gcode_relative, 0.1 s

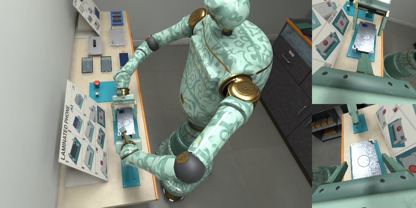R 439 -3 75, 0 73 -68, 100 0 0, 102. L 437 135 101, 0 -76 -65, -100 0 0, 0. Base. Camera 456 679 1035, -16 -61 -78, -98 17 7

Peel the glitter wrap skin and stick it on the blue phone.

T1 G91 G1 X0.4 Y-1.8 Z-4.4
